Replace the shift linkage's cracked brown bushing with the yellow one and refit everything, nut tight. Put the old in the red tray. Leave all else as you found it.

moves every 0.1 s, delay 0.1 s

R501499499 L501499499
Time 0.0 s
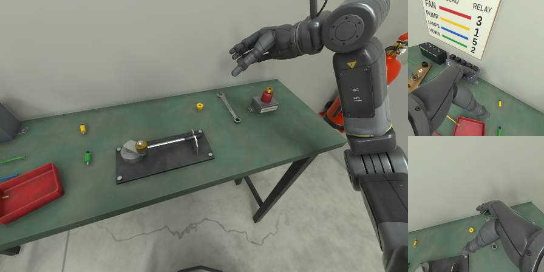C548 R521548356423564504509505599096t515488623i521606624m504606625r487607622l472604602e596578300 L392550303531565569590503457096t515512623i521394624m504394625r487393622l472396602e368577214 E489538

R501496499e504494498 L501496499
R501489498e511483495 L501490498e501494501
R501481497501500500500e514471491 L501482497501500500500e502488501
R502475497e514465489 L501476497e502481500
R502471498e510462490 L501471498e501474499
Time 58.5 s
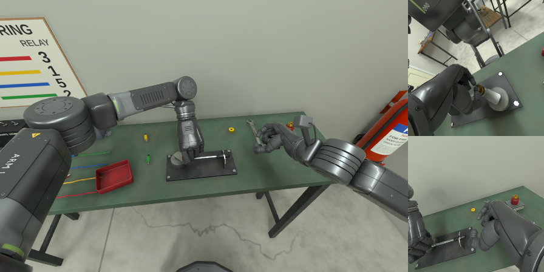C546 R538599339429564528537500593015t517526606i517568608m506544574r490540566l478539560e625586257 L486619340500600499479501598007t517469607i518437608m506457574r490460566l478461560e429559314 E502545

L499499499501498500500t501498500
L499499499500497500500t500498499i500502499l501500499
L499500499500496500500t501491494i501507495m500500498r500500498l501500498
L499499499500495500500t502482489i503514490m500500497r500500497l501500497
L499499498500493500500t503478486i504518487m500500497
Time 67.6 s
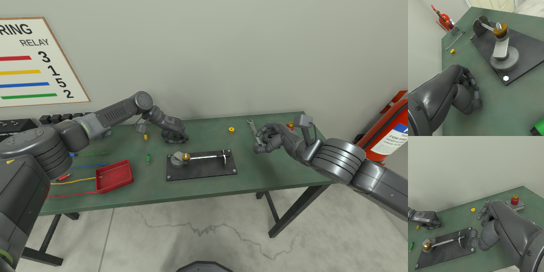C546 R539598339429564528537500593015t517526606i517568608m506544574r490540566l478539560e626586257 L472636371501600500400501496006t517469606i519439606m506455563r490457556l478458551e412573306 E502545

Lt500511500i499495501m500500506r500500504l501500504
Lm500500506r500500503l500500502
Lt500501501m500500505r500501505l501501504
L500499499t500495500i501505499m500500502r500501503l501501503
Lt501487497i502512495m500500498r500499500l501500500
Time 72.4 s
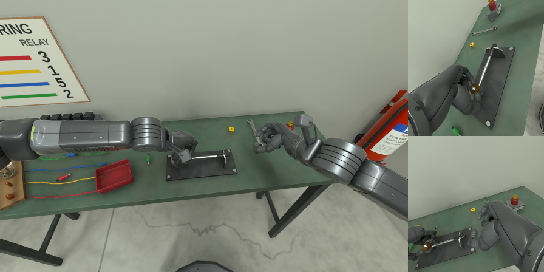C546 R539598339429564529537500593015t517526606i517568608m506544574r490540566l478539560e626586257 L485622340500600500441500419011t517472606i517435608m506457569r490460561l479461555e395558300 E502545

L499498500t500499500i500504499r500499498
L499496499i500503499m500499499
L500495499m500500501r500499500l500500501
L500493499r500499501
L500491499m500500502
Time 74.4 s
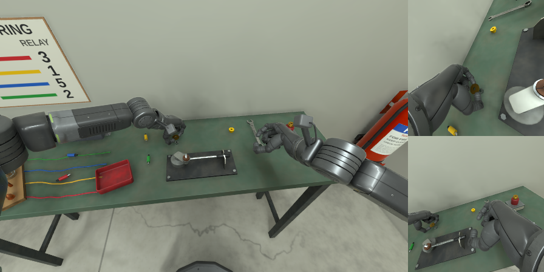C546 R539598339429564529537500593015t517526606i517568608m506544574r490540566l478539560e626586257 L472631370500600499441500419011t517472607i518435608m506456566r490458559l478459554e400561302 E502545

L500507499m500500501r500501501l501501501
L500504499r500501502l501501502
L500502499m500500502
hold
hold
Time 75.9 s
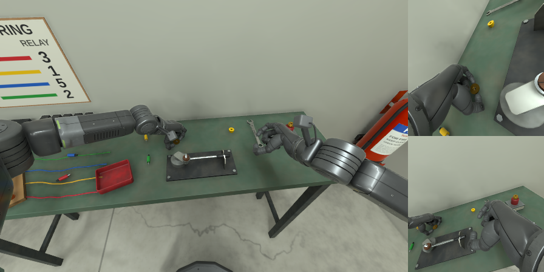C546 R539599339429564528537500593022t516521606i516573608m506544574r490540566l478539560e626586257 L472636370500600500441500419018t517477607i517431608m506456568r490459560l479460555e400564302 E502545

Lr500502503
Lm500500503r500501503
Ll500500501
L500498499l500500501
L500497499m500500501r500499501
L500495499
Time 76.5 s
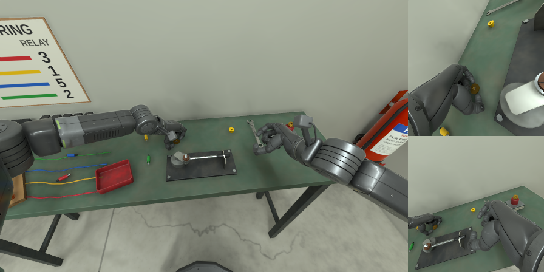C546 R539599339429564528537500593022t516521606i516573608m506544574r490540566l478539560e626586257 L472636370500600500441500419019t517477607i517429608m506456574r490460565l478461559e400564302 E502545

L499494499r500500501
L499488499
L499479499
R494501501500499499500 L499468499499497497500
R483503503500495496500 L499459499497493493500
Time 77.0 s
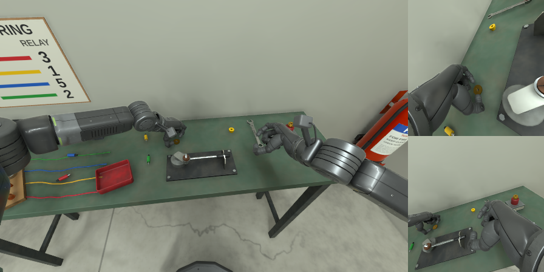C546 R539599339429564528537500593022t516521606i516573608m506544574r490540566l478539560e626586257 L472631370500600500441500419019t517477607i517429608m506456574r490460566l478461559e399562302 E502545

R470507506500491493500 L499456495496489490500e488483493
R460509509499488491500 L503458488495488488500e486483491
R454511510498486489500 L507467477495488488500
R452512510498486489500 L512480466495488488500
R452512510499486489500 L515490459495488488500
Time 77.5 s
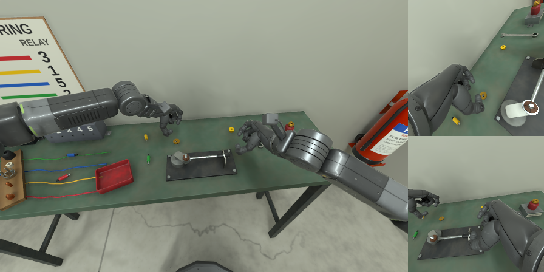C546 R523603343434573516522498598022t516521606i516573608m506544574r490540566l478539560e615591272 L474611365517598495457503410019t517477607i517429608m506456574r490460566l478461559e393554298 E502545

R452512510499486489500 L516497456494487488500
R453512510499486488500 L516503458494487488500
R455513510499486489500 L515511461494488488500
R461517508499488491500 L513519470496491491500
R472522506500493494500 L509525482498495495500e502517498
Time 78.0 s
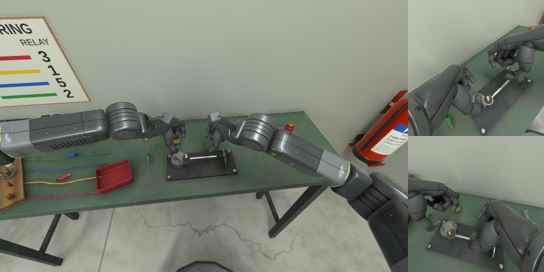C546 R500611348448586499496499600022t516521606i516573608m506544574r490540566l478539560e595591291 L482611345539592492478501402019t517477607i517429608m506456574r490460566l478461559e386559291 E502545

R485524503500497497500 L506525492
R495520501 L504520497
R500515499 L503513498
R501509498
R501504499 L500500499
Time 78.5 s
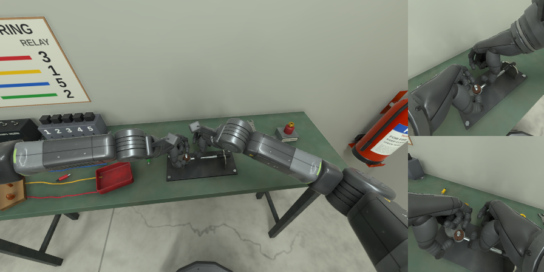C546 R491622350454588494488500599022t516521606i516573608m506544574r490540566l478539560e587594294 L485622340544590493482500402019t517477607i517429608m506456574r490460566l478461559e387567291 E502545

R501502500
hold
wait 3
Rt499500501
L502499500
hold
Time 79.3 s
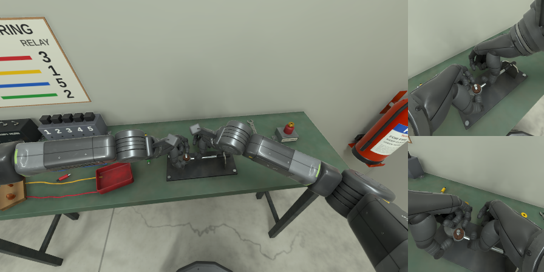C546 R492623350454588495489500599023t517521606i516573608m506544574r490540566l478539560e587594293 L485622340543590493483500402019t517477607i517429608m506456574r490460566l478461559e387567291 E502545

hold
hold
R500501498 Lt500495500i501506500
R500502498 L501499499499501501500
hold
R500503499 Lt500498500i500506500
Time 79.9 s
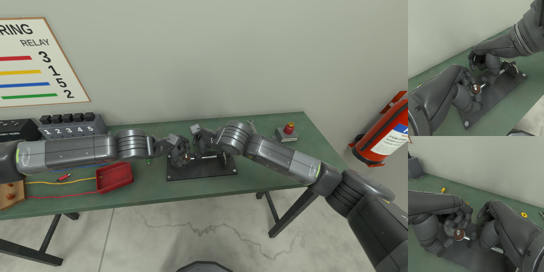C546 R491623350453588495489500599022t517521606i516573608m506544574r490540566l478539560e587594293 L486622340543590491482499402013t517473607i518434608m506456574r490460566l478461559e388567291 E502545

R500504499 Li500505500
Lt500498500i500506500
R500505498 Li500500499
R500506499t498500501 L500500499t501492497i502509495m500500498r500500499l501500499
R500507498 Lt502483492i504517489m500500497r500500497l501500497
R500508498 Lt503477487i505523484m500500497
R500509498 Lm500500497r500500497
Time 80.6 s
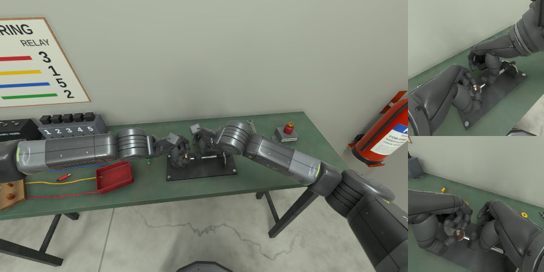C546 R491623350453588494488500599022t517521606i516573608m506544574r490540566l478539560e587595294 L486622340543590491482499402009t517470607i518438608m506456573r490460565l479461558e388566292 E502545

R500510499t497500501 Lt503477487i506525484m500500497r500500497l501500497
L501498500500503500500m500500497
L501498500500506500500m500500497r500500497
R500510498501500500500 L501497500500507499500m500500497r500500497l500500498
Rt496500502 L501496500500507499500
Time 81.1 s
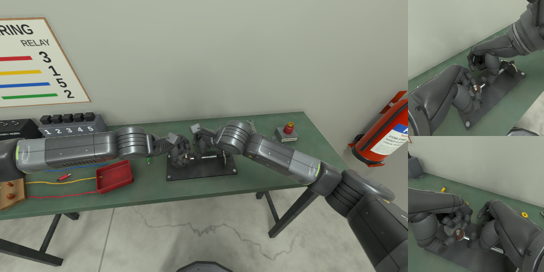C546 R491623350453588494488501599022t518521606i516573608m506544574r490540566l478539560e587594294 L486622341542590490478499403008t518470607i518438609m506456568r491460561l480461554e388566292 E502545

L501496500501507500500t502476485m500500497r499499498l500499498
Rt495500502 L501495500501508500500
L501494500500507500500
L501494500500506500500i506524482m500499498r500499499l500499499
Rt495500502 L501494500501505500500
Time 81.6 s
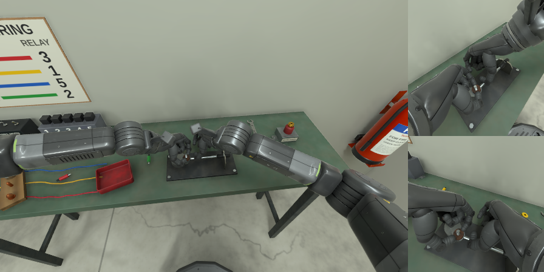C546 R491623350453588494488501599022t518521606i516573608m506544574r490540566l478539560e587594294 L486622340541590484466499406008t519470608i518438610m506456564r490460558l479460552e387563292 E502545

L501495500500505500500
Rt494500502 L501495500500506500500r500499499l500499499
L501495500500506500500e502492503
L501497500500505500500e501493502
R501510498 L501497500500503500500t501477484r499498499e500495501
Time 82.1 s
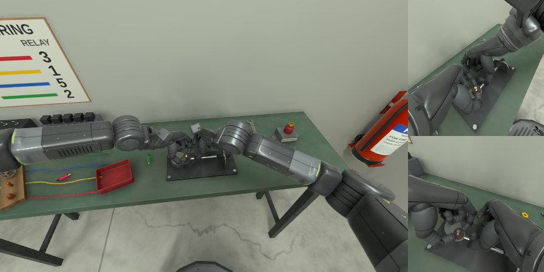C546 R491623350453588494488501599022t517521606i516573608m506544574r490540566l478539560e587594294 L486620340539590481456500410008t519470608i518438610m506455563r490458556l478458551e388560293 E502545

hold
L501497500500501500500
hold
hold
hold
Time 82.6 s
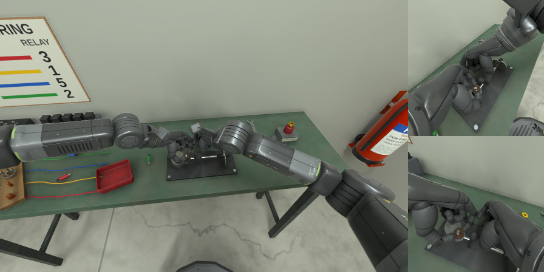C546 R491623350453588494488501599022t517521606i516573608m506544574r490540566l478539560e587594294 L486619340539590479453500412008t518470608i518438610m506455563r490457556l478458551e388559293 E502545

Lt500487493i503514492
L500501500t500501500i500501500
Rt495499502 Li500499500
Lt500502500i499498500
Lt500502500i500497500
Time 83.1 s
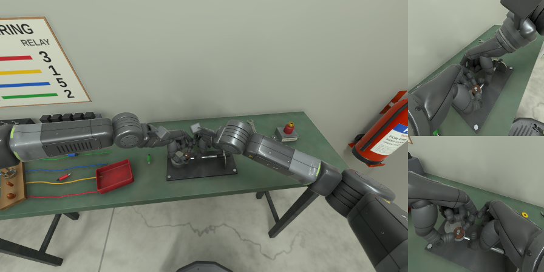C546 R491623350453588494488501599022t517521606i516573608m506544574r490540566l478539560e587594294 L486619341539590479453500412010t518471608i518438610m506455563r490457556l478458551e388559293 E502545

Lt500503500i500497499
Rt495499502 Lt500504500
Lt500500499i500498499m500501505r500501502l500501501
L501500500i500499499m500502507r500502506l501502506
L501502500t499497499i500500499m500501508r500502504l500502504
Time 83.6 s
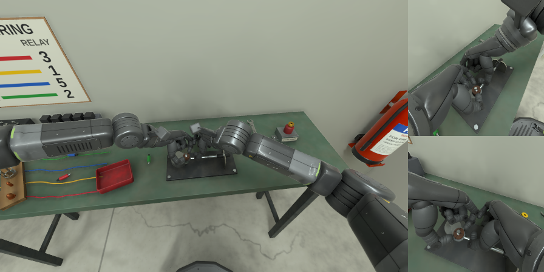C546 R491623350453588494488501599022t517521607i516573608m506544574r490540566l478539560e587594294 L486619340539590479453500412015t518475608i517434609m506455564r490457556l478458551e388559293 E502545

Rt496498501 L500503500m500500506r500501507l501502504
L500503500m500500504r500501505l501502503
L500502500i500501500m500500503l501501503
L501502500
Lr500500501
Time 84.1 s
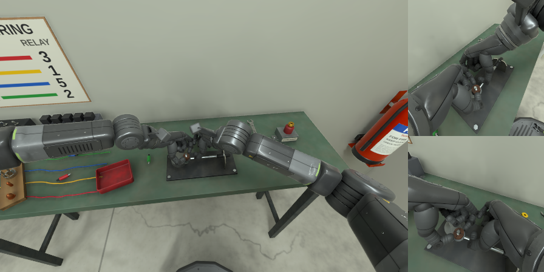C546 R491623350453588494488501599023t517521606i516573608m506544574r490540566l478539560e587594294 L486621340539590479453499412012t517472607i517434608m506457573r490460565l479462558e388559293 E502545

Ll500499501
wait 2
Rt496499502 Li501505500l500500501
R501511498
Li501505500
R501512498 Lt500495499i500504498
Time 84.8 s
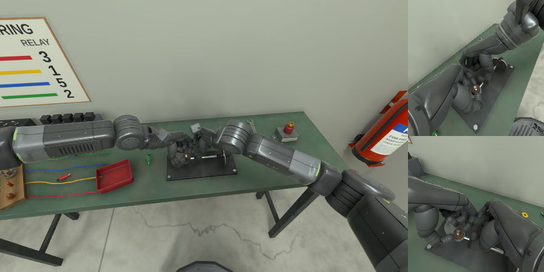C546 R491623350453588494488501599022t517521606i516573608m506544574r490540566l478539560e587594294 L486621340539590479453499412010t517472607i518437608m506457574r490460566l478461559e388560293 E502545

Lt501486494i502512493m500500498r500500498l501499498
Lt503478489i504519487m500500497r500500497
L500500500t503476486i505521485m500500497l501499497
Rt496498503 Lt503475486i505523485m500500497r500500497
Lm500500497r500500497l500500498
Li505523484m500500497l500500498
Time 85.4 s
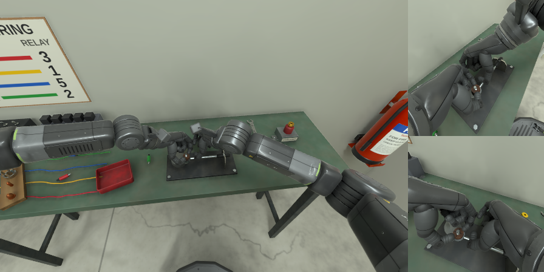C546 R491623351453588494488501599022t518521606i516573608m506544574r490540566l478539560e587594294 L486621340539590479453500412008t517470607i518438608m507457570r490460562l479460556e388560293 E502545

Lm500500497r500500497l500500498
Rt495498502 L501499500
Lm500500497r500499497l500499498
L501497500
L501496500m500500497r500499498l500499498
Rt495499502 L501495500
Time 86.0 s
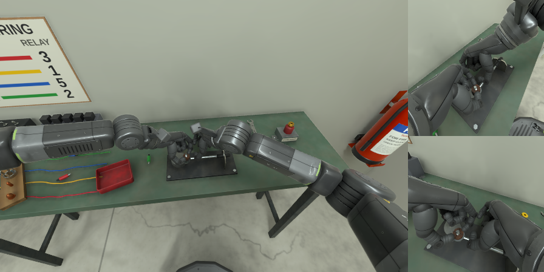C546 R491623351453588494488501599023t518520606i516573608m506544574r490540566l478539560e587594294 L486621340538590479453499412008t518470607i518438609m507456565r490459558l478459553e388560293 E502545

L501495500
L501494500m500499499r500499499l500499499
hold
hold
L500500500
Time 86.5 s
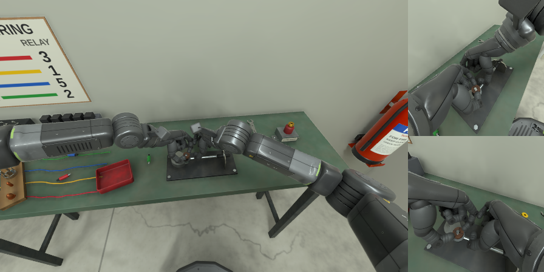C546 R492623351453588494488501599023t518520607i516573608m506544574r490540566l478539560e587594294 L486619340539590479453500412008t517470607i518438609m507456563r490458556l478458551e388559293 E502545

hold
Rt494499502
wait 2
L500501500
L500502501
L500501501
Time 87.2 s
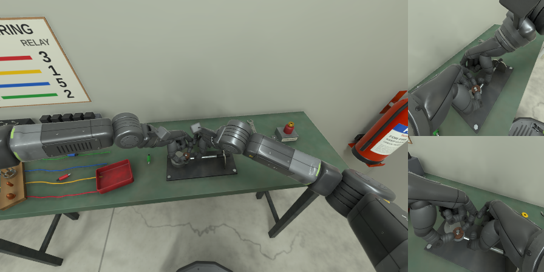C546 R491623351453588494488501599023t518521607i516573608m506544574r490540566l478539560e587594294 L486619340539590479453500412008t518470607i518438609m507456563r490458556l478458551e388559293 E502545

Rt494499501
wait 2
Lt501486493i502513493
Lt499500500i500501500
L500500500t500501500i500499500
Lt500502500i500498500
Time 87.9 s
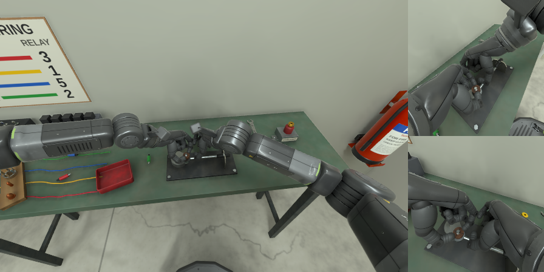C546 R491623351453588494488501599023t518521606i516573608m506544574r490540566l478539560e587594294 L486619341539590479453500412009t518470608i518438609m507456563r490458556l478458551e388559293 E502545

Lt500503500i500498500
Lt500503500i500498499
Rt494499502
Lt500499499i500498499m500501505r500501504l500501501
Lm500502507l501503503
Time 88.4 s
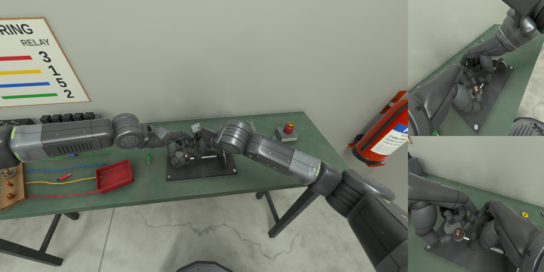C546 R491623351453588494488501599023t518521606i516573608m506544574r490540566l478539560e587594294 L486620340539590479453500412014t518474608i518434608m507456563r490458556l478458551e388559293 E502545

L500501500i499500500m500501509r500503505l501503505
L500503500r500501505l501501505
L500504500m500499504r500500504
L501503500r500499503l500500504
L501502501r500500502l500500502
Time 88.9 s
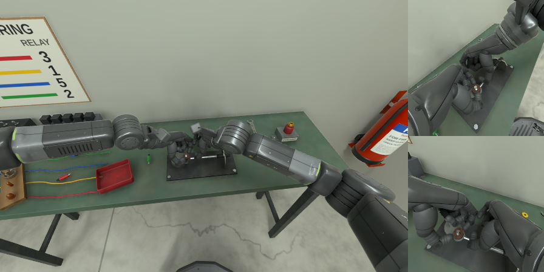C546 R491623351453588494488501599023t517521606i516573608m506544574r490540566l478539560e587594294 L486621340539590479453499412012t518472607i517434608m507457573r490460564l479460557e388560293 E502545

hold
Lr500500501l500500501
Lt499499500
Li500500499
hold
hold
Lt500499499
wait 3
R500511498 Li501505500m500500501
Lt500500501
hold
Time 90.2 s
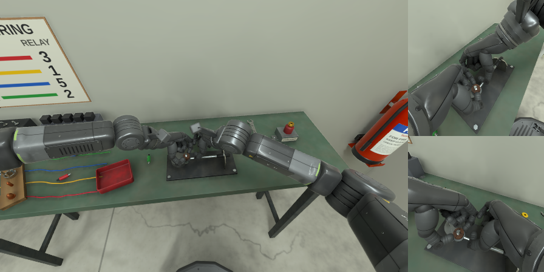C546 R491623351453588494488501599022t517521606i516573608m506544574r490540566l478539560e587594294 L486621341539590479453500412011t517472606i518436608m507456574r490460566l478461560e388560293 E502545

R501512498 Lt500496499i500503499
Lt501486494i502511494m500500497r500500498l501500498
Lt502477488i503518488r500500497
Lt503476487i505521486m500500497l501500497
Lt503475487i504522486m500500497r500500497
Lm500500497r500500497l501500497
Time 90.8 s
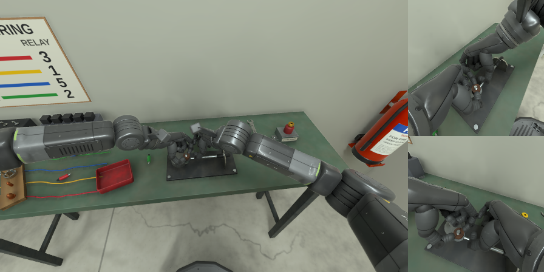C546 R491623351453588494488501599023t517521606i516573608m506544574r490540566l478539560e587594294 L486621341539590479453499412008t517470606i520438608m507456571r490460563l479461558e388560293 E502545

L501499501i505523485m500500497r500500497
Lm500500497r500500497l500500498
L501498501m500500497r500500497l500500498
hold
L501497501t504476485i505522484m500500497r500499498l500499498
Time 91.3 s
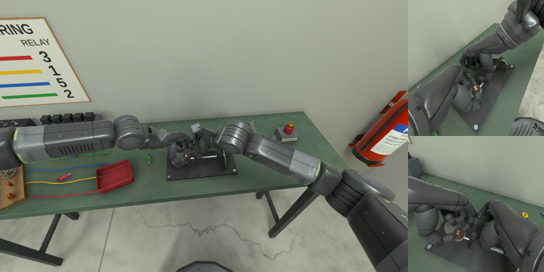C546 R491623351453588494488501599023t517521606i516573608m506544574r490540566l478539560e587594294 L486621341539590479453499412008t517470607i518438609m507456567r491460559l479460554e388560293 E502545

L501496501
Rt495500502 L501495501
L501494501m500499498r499499499l500499499
L501493501
L501494501
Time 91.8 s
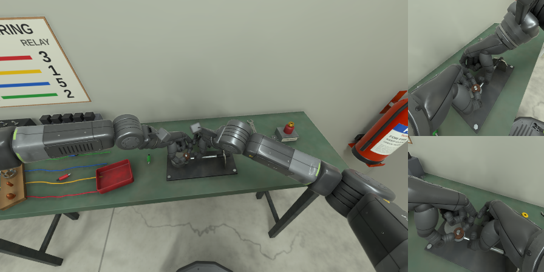C546 R491623350453588493488501599023t517521606i516573608m506544574r490540566l478539560e587594294 L486621340538590479453499412007t517469607i518438609m507456563r490459557l479459552e388560293 E502545

Lr500499499l500499499
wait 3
Rt496499502
hold
hold
Lt502485492i503515491
Lt500497499i500503499
Lt500501500i500499500
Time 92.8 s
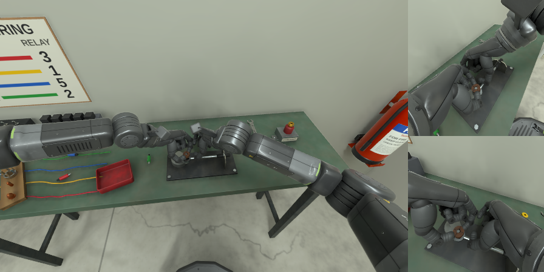C546 R491623351453588494488501599022t517521606i516573608m506544574r490540566l478539560e587594294 L486619341539590479453500412008t517469607i518438609m507455562r490458556l478458551e388559293 E502545

Rt496499502 Lt500502500i499498500
Lt500502500i500498500
Lt500503500i500498500
Li500498500
L500501500t500502499
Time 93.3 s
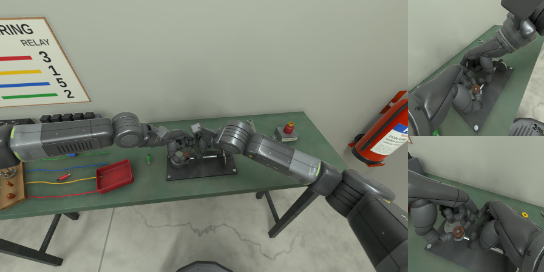C546 R491623351453588494488501599022t518521606i516573608m506544574r490540566l478539560e587594294 L486619341539590479453500412012t517473607i518435609m507455562r490458556l478458551e388559293 E502545

Rt495499502
L500502500t500499500i500499500m500501502r500501502l500501501
L500503500t500498500i500500499m500501506r500501504l501502503
L500504500l501502506
L500504500m500500506r500501506l500501504
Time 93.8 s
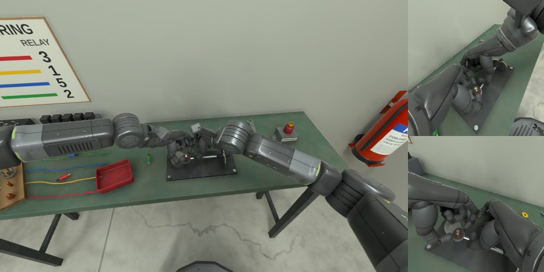C546 R491623351453588494488501599022t518521606i516573608m506544574r490540566l478539560e587594294 L486620341539590479453500412014t517474607i518434609m507456565r490459558l478459552e388560293 E502545

L500503500m500500506r500501505
Rt494499502 Lr500501504l500500502
hold
Lr500500502
Lt500499500l500500501
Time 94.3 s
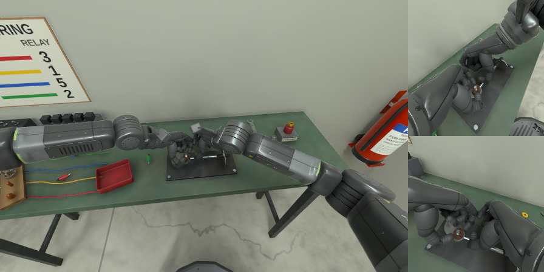C546 R491623351453588494488501599022t518521606i516573608m506544574r490540566l478539560e587594294 L486621341539590479453499412012t518472606i518434608m507457573r490460565l478460558e388560293 E502545

hold
Li500502500m500500501l501501502
Lt499500500i501505500
R500511498
Li501505500
Lt501493498i501506497m500500499r500500499l500500499
R501512498 Lt502483493i502514491m500500497r500500497l500500498
Lt503475487i504520485l500500497
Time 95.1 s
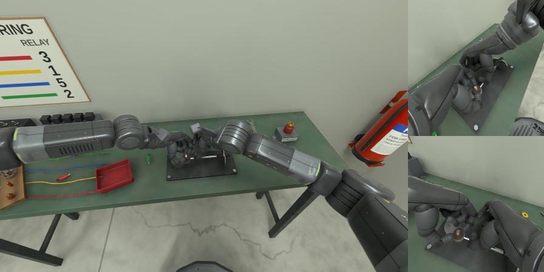C546 R491623350453588494488501599023t517521606i516573608m506544574r490540566l478539560e587594294 L486621341539590479453499412009t517472606i519439608m507457574r490460566l479461559e388560293 E502545

Li505521485m500500497r500500497
Lt503474486i505523485m500500497r500500497l501499497
Lm500500497r500500497
Lt503475485i505523484m500500497r500500497l501499498
Lm500500497r500500497l500500498
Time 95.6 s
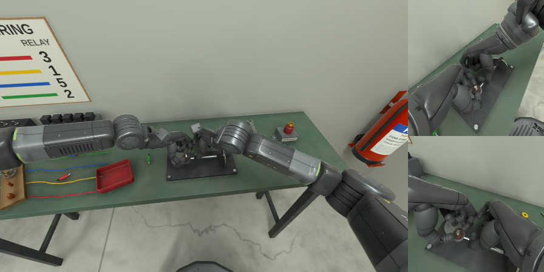C546 R491623351453588494488501599022t517521606i516573608m506544574r490540566l478539560e587594294 L486621341539590479453499412008t518470607i518438609m507456569r490460561l479460555e388560293 E502545

hold
Rt495498502 L501499501m500500497r500499498l500500498
L501498501
L501497501
L501496501m500499498r499499499l500499499
L502495501
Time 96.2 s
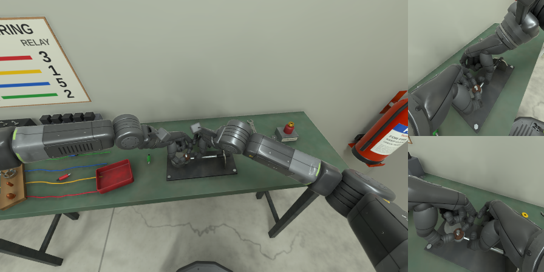C546 R491623351453588494488501599023t517520606i516573608m506544574r490540566l478539560e587594294 L486621341538590479453499412008t518470608i518438609m507456564r491459558l479460552e388560293 E502545

L501494501
L501495500t503475484r500499499l500499499
hold
hold
Rt495499501 Lt503478488i504520487r500499499
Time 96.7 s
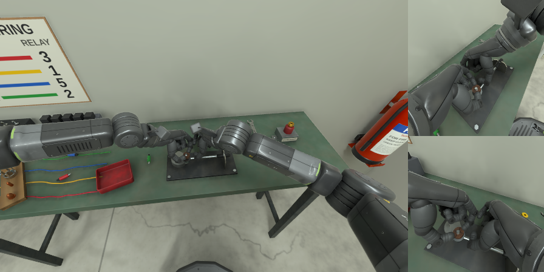C546 R491623351453588494488501599023t517520606i516573608m506544574r490540566l478539560e587594294 L486619341539590479453500412008t517470608i518438609m507455563r490458556l478458551e388559293 E502545

Lt501490495i501509495
Lt500501500i501500500r500501500
Li501499500r500501501
Lt500502500i500498500
Lt500503500i500497500
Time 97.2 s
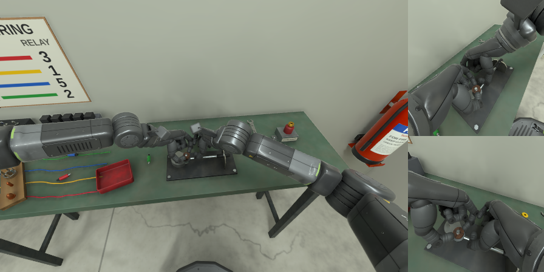C546 R491623351453588494488501599023t518520606i516573608m506544574r490540566l478539560e587594294 L486619341539590479453500412010t518471608i519437609m507455563r490459556l478458551e388559293 E502545

Lt500503500
Rt495500502 Li500497500m500500501r500500501l500501501
Lt500499499i499499499m500501505r500500503
L500501500m500502507r500501503l501502505
L500503500t500498499m500502508r500501507l501501504
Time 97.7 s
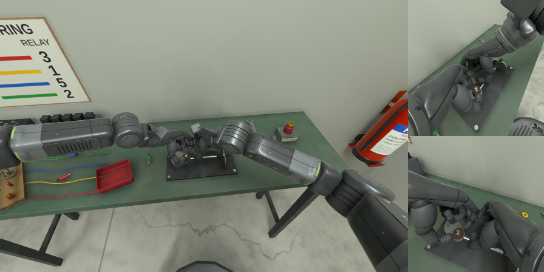C546 R491623351453588494488501599022t518521606i516573608m506544574r490540566l478539560e587594294 L486619341539590479453500412014t518474607i518434608m507456566r490459558l478459552e388559293 E502545

L500504500m500500506l501502504
L501504500m499499504l501502503
L501503501r500500502l500501503
Lr500500502
L500501500m500500501
